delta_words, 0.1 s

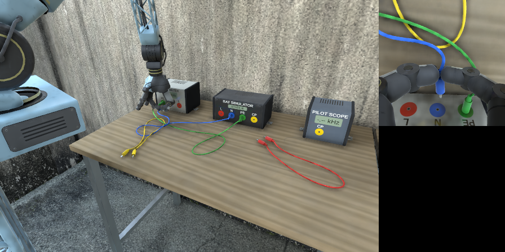R -161 448 1043, 0 100 7, -87 -4 48, 1, tips 0 -16 158, 30 111 168, 0 9 160, -30 107 170. Camera 489, -2 46 89, 100 5 0

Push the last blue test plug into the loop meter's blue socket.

R right 9 up 1 away 12 close 1t500502498i500503497m500495498r500500500
